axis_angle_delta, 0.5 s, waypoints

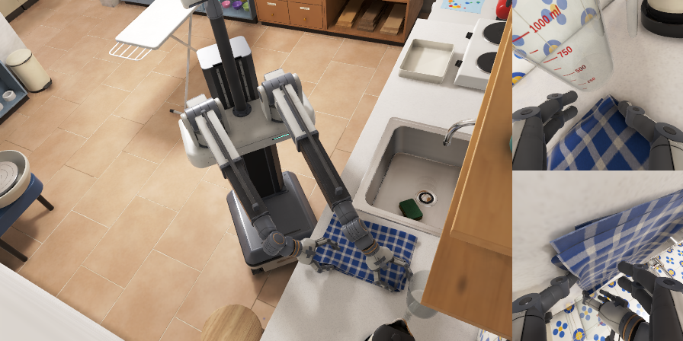R 724 114 941, 23 77 -60, -70 55 44, 54, tips 0 -36 145, 12 35 146, -12 35 147. L 890 289 941, 66 37 -65, 11 -91 -41, 55, tips 0 37 146, 12 -35 147, -12 -35 147. Camera 1329 -107 2336, -62 4 -78, 28 94 -17

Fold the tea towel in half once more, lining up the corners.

right position: 0.0 0.0 -0.2; rotation: -0.10 0.97 -0.22 0.3; gripper: 5.7; thumb: 0.0 -0.2 0.1; index: 0.0 0.1 0.0; middle: 0.0 0.0 0.0
left position: 0.0 -0.1 1.5; rotation: 0.85 0.30 0.43 0.3; gripper: 5.4; thumb: 0.0 -0.1 0.0; index: 0.0 0.0 0.0; middle: 0.0 0.0 0.0
